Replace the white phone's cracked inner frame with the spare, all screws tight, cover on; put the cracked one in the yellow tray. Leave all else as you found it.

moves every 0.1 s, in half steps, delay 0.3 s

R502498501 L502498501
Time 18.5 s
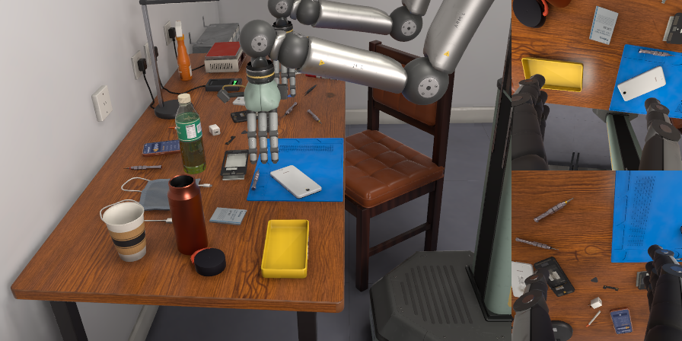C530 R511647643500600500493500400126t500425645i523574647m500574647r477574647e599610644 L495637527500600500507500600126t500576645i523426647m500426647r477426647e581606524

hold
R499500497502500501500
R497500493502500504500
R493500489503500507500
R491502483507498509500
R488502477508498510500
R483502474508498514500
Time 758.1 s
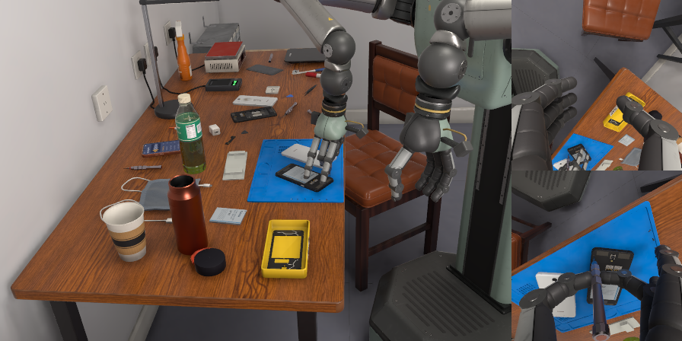C530 R534674564493600507431500428005t500487629i523581644m500510631r477581644e513570619 L563636464484598493411483459053t500536645i523466646m500466646r477466646e641552442

hold
hold
hold
R501494503
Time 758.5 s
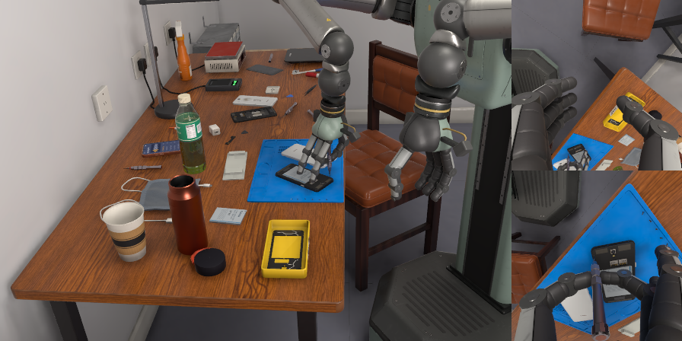C530 R534674564493600507423500436005t500487629i523581644m500510631r477581644e513570619 L563636464484598493411483459053t500536645i523466646m500466646r477466646e641552442

R502488501500492500500e503488499
R502488501500454500500e511464493
R503494499500412500500e511462497
R504496500500394500500
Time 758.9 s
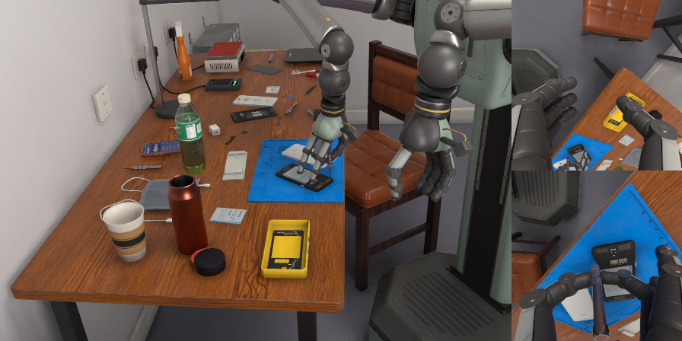C530 R534673564493600507425500434005t500487629i523581644m500510631r477581644e514569619 L563636464484598493411483458053t500536645i523466646m500466646r477466646e641552442

R503498502500388500500
R503500502500390500500
R505500503500390500500
R505498503500388500500
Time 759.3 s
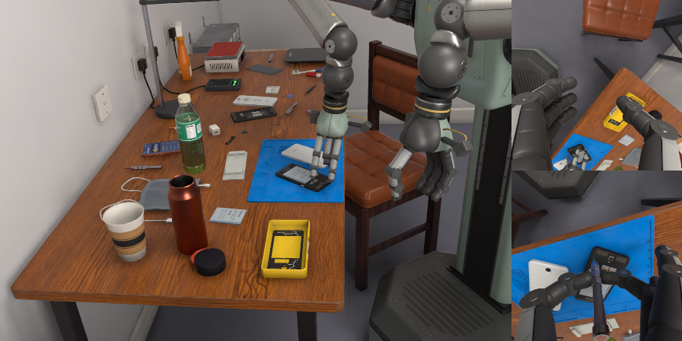C530 R535672564490599500499500400005t500487629i523581644m500510631r477581644e515563620 L563636464484598493411483458053t500536645i523466646m500466646r477466646e641552442

R504498505500390500500
R504498505500388500500e500496531
R504498505501388498500
R502498504501390498500e502492524
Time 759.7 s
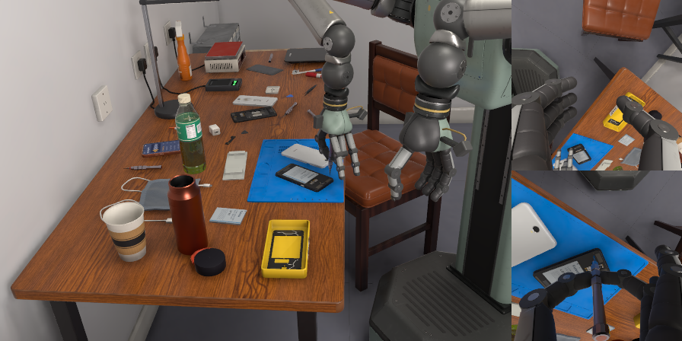C530 R536672564492599494565501424005t500487629i523581644m500510631r477581644e515564626 L563636464484598493411483459053t500536645i523466646m500466646r477466646e641552442

R501500505498390499500
R501500505498388499500
R499498506500388500500e503490502
R499498506500388500500
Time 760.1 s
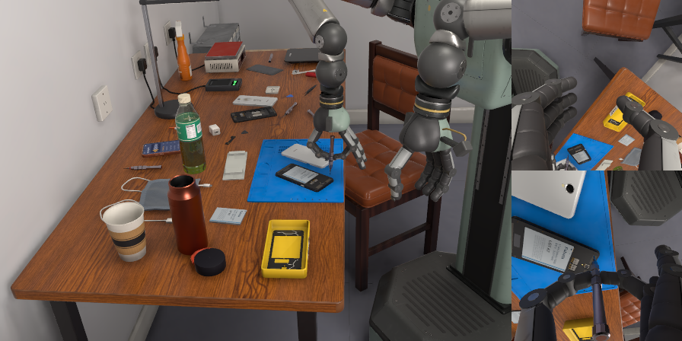C530 R536672565501600490600500508005t500487629i523581644m500510631r477581644e515562632 L563636464484598493411483458053t500536645i523466646m500466646r477466646e641552442

R500498504500388500500
R498500503500388500500e505484480
R498498503500390500500
R499498502500388500500
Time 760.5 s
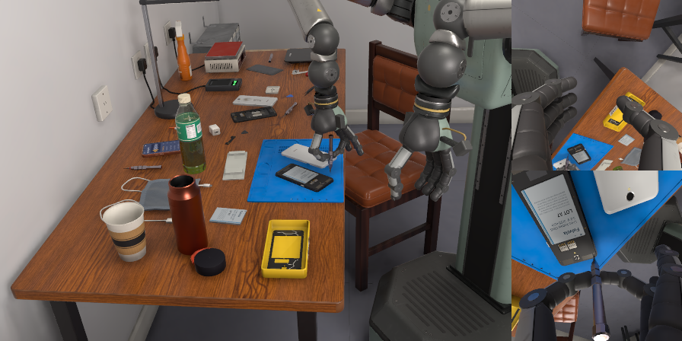C530 R536672566507600494569500573005t500487629i523581644m500510631r477581644e516560631 L563636465484598493411483459053t500536645i523466646m500466646r477466646e641552442

R497498501500388500500e500496472
R497498501498390499500e496510479
R497500501498390499500
R497500501500390500500
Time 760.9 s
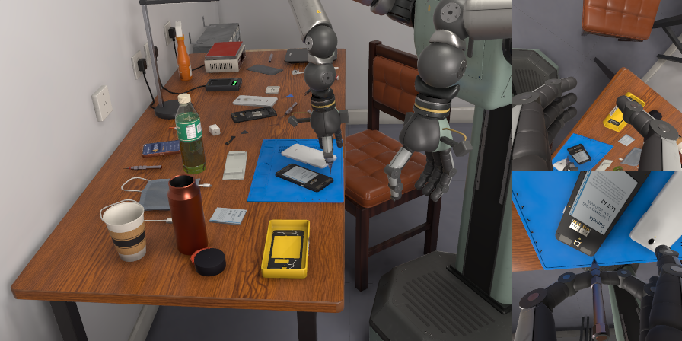C530 R535672566509600501492500600005t500487629i523581644m500510631r477581644e517557625 L563635464484598493411483459053t500536645i523466646m500466646r477466646e641552442

R497498501499388502500
R499498497500388500500e507490469
R499498497500390500500e504498474
R501500498500390500500
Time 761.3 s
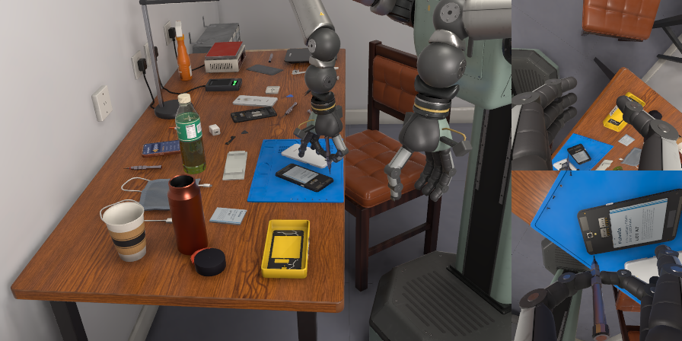C530 R534672566504600508415500552005t500487629i523581644m500510631r477581644e518556619 L563636464484598493411483459053t500536645i523466646m500466646r477466646e641552442

R500498500500396500500
R500498500500434500500
hold
hold
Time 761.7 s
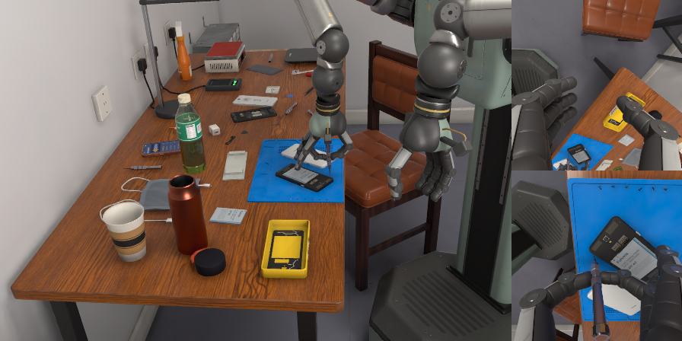C530 R534672565498600510401499484005t500487629i523581644m500510631r477581644e520553614 L563636464484598493411483459053t500536645i523466646m500466646r477466646e641552442

hold
R502508504
R502516504498500499500
hold
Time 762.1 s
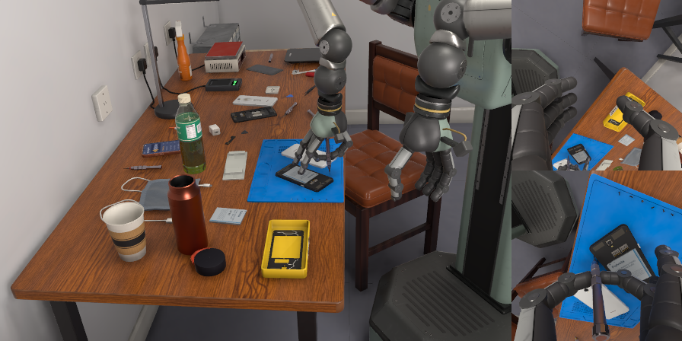C530 R534672565497600509403499474005t500487629i523581644m500510631r477581644e520553613 L563636464484598493411483459053t500536645i523466646m500466646r477466646e641552442

R502502501500506500500
R502502504500538500500
R501502505499572502500
R501502505499590502500
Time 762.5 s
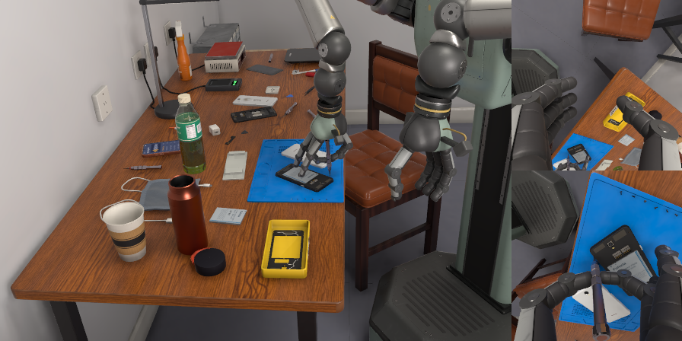C530 R534674565498600509402500479005t500487629i523581644m500510631r477581644e519554613 L563636465484598493411483459053t500536645i523466646m500466646r477466646e641552442

R501502505500592500500e489520522
R501502505500594500500
R504502505500592500500
R504502505500594500500
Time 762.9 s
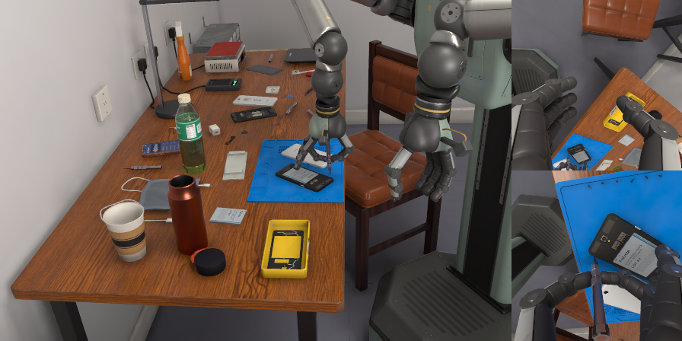C530 R534674565503600508409499542005t500487629i523581644m500510631r477581644e517558617 L563636465484598493411483458053t500536645i523466646m500466646r477466646e641552442

R504502505500588500500e491518527
R502502504500554500500
R501502503500520500500
hold
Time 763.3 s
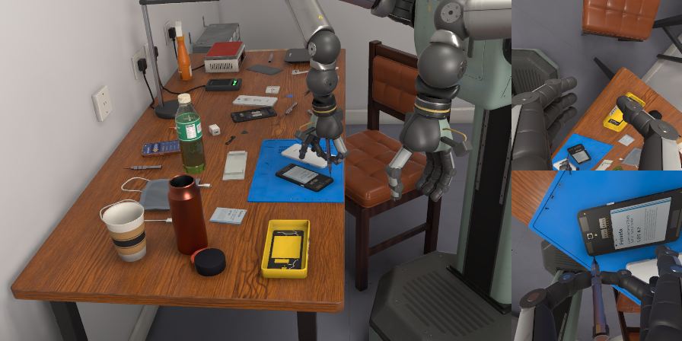C530 R535674566508600504453500588005t500487629i523581644m500510631r477581644e515562624 L563635465484598493411483459053t500536645i523466646m500466646r477466646e641552442

hold
R501494503
R501486503
R502488501
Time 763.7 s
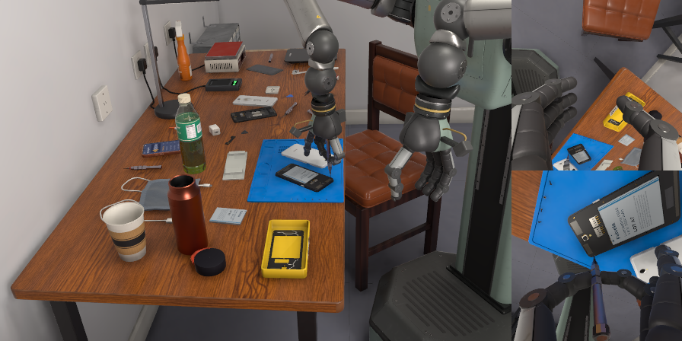C530 R535674566508600504456500590005t500487629i523581644m500510631r477581644e515563624 L563636464484598493411483458053t500536645i523466646m500466646r477466646e641552442

hold
hold
hold
R501508503
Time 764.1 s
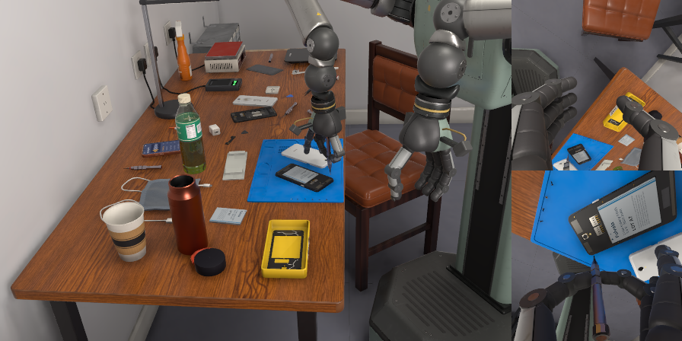C530 R535672566508600504456500590005t500487629i523581644m500510631r477581644e516562625 L563636465484598493411483459053t500536645i523466646m500466646r477466646e641552442

R500514504
R501510503
R502502501499508502500
R503502502499548502500
R503502502500592500500
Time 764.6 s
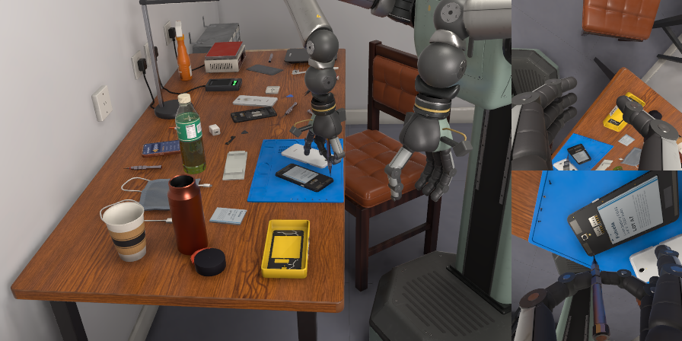C530 R535674566508600504456500590005t500487629i523581644m500510631r477581644e515563625 L563635465484598493411483459053t500536645i523466646m500466646r477466646e641552442

R503502502498614499500e494524534
R505502503500620500500
R506502501500618500500
R505502499500618500500e496520519
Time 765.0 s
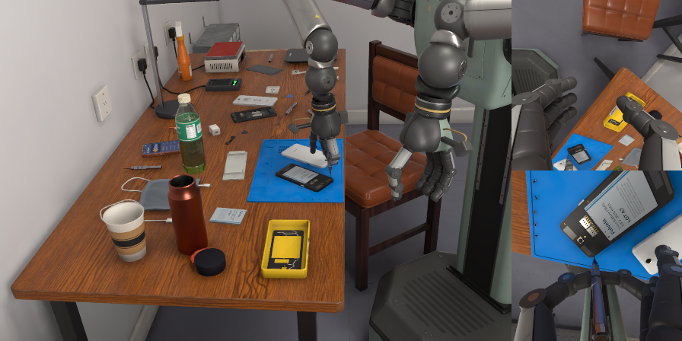C530 R535674566508600500501500600005t500487629i523581644m500510631r477581644e514566630 L563636464484598493411483459053t500536645i523466646m500466646r477466646e641552442

R505502499500620500500
R504502498500618500500e497516501
R503502499500620500500
R503502499500620500500e497510489
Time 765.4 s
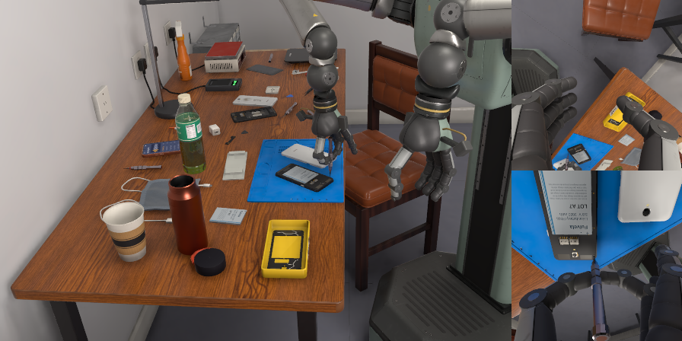C530 R536674565504600492584500554005t500487629i523581644m500510631r477581644e513570634 L563636465484598493411483458053t500536645i523466646m500466646r477466646e641552442

R501502498500620500500
R501502498500618500500e497506473
R498502499500618500500
R498502499500618500500
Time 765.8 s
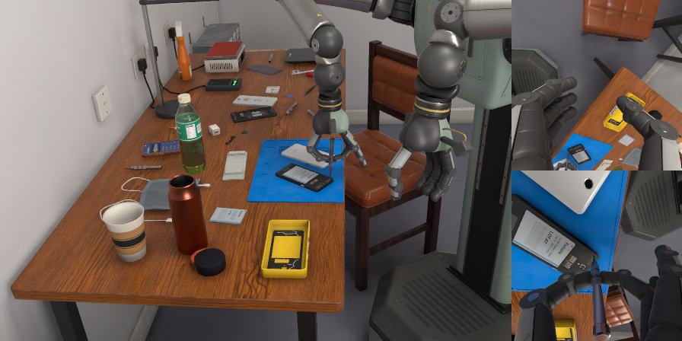C530 R536674565498600491598500480005t500487629i523581644m500510631r477581644e513572633 L563636465484598493411483459053t500536645i523466646m500466646r477466646e641552442

R497502501500620500500e501502468
R497502501500620500500e506480462
R498502503500620500500e506482466
R498502503500620500500
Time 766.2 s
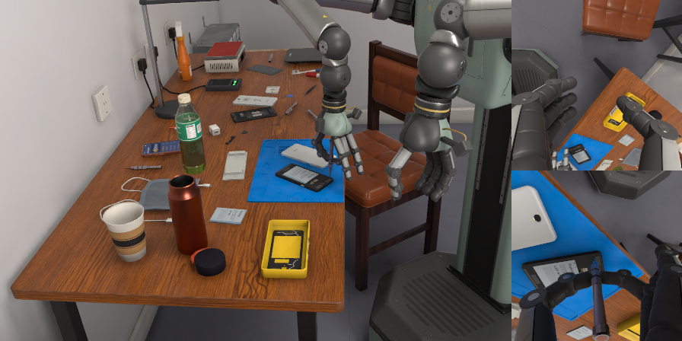C530 R535674564492600495547500412005t500487629i523581644m500510631r477581644e512573626 L563636465484598493411483459053t500536645i523466646m500466646r477466646e641552442

R498502503500618500500e505492473
R497502505500610500500e505486480
R500502504500570500500
R500502504500526500500
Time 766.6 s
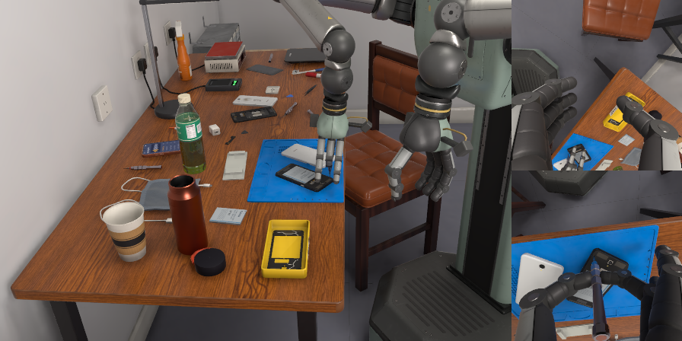C530 R534674564491600503461499408005t500487629i523581644m500510631r477581644e513569620 L563636464484598493411483458053t500536645i523466646m500466646r477466646e641552442

hold
R501502503
hold
R501498503
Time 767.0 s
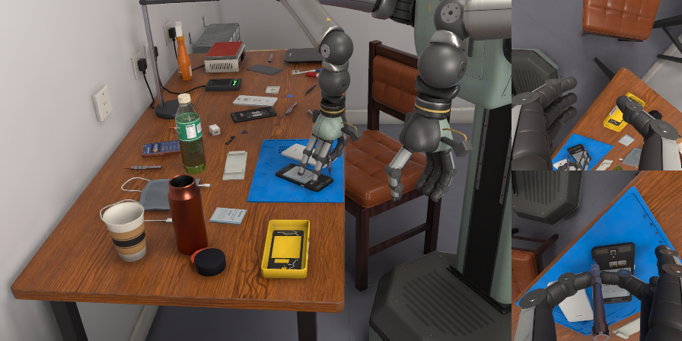C530 R534674564493600506427499432005t500487629i523581644m500510631r477581644e514569619 L563636464484598493411483459053t500536645i523466646m500466646r477466646e641552442

R501490503
R502486501500470500500
R503490499500422500500e504484505
R504496500500390500500e504482509
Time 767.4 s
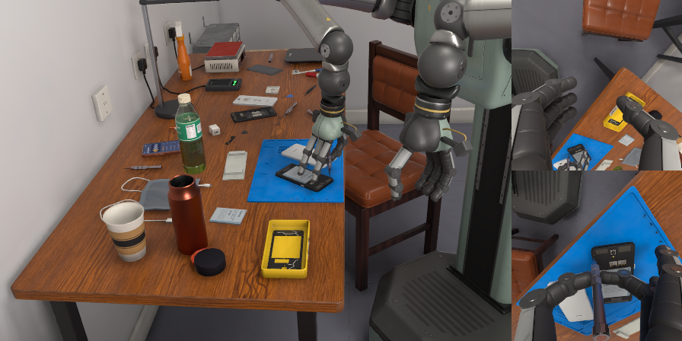C530 R534674564493600507427500432005t500487629i523581644m500510631r477581644e514568620 L563636464484598493411483458053t500536645i523466646m500466646r477466646e641552442

R506498501500382500500
R506498501500380500500
R505500503500380500500e500494523
R504500505500382500500
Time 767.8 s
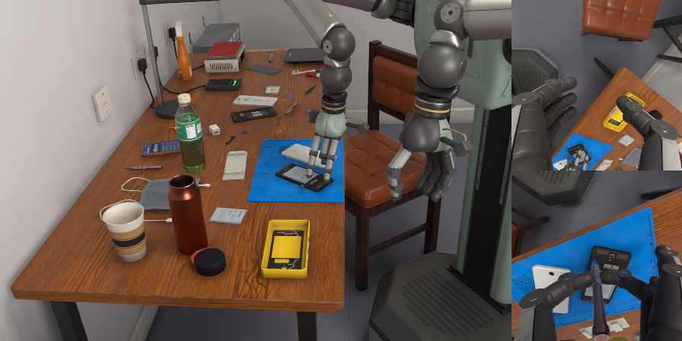C530 R535672564490600501490500401005t500487629i523581644m500510631r477581644e515565621 L563635464484598493411483459053t500536645i523466646m500466646r477466646e641552442

R504498505500380500500e502492529
R504498505500380500500
R504498505500382500500e502492529
R501500505501382498500
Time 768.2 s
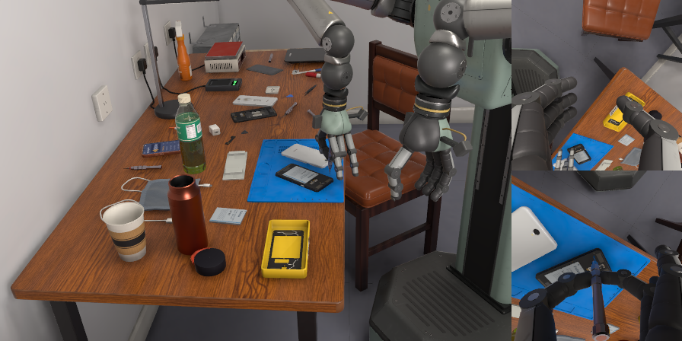C530 R535672564493600494571501430005t500487629i523581644m500510631r477581644e515564627 L563636464484598493411483459053t500536645i523466646m500466646r477466646e641552442

R501500505500380500500e502494515
R501498505498380499500
R499498506500382500500e504488498
R497498505500380500500
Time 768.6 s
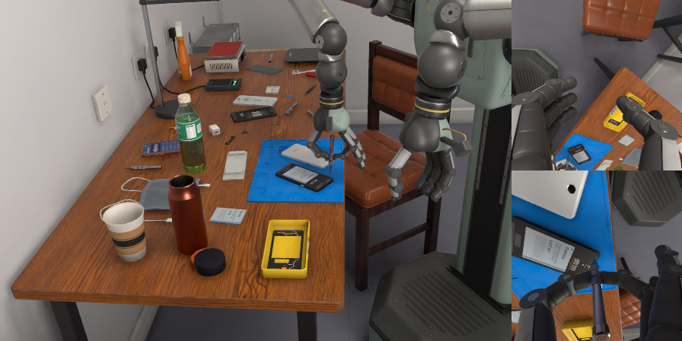C530 R536672565500600491600500501005t500487629i523581644m500510631r477581644e515562632 L563636465484598493411483458053t500536645i523466646m500466646r477466646e641552442

R498498503500380500500
R498498503500380500500e507480472
R496500502500380500500e506486471
R497500501500380500500e499502474
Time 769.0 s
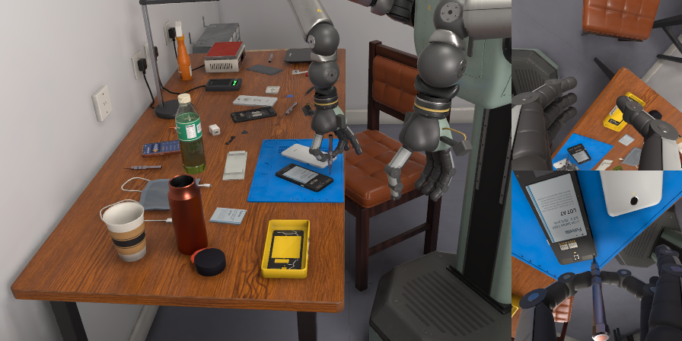C530 R536672566507600494563500578005t500487629i523581644m500510631r477581644e516560630 L563635465484598493411483459053t500536645i523466646m500466646r477466646e641552442

R499498502500380500500
R497498501500382500500
R497500501500382500500e503496472
R498498499498382499500
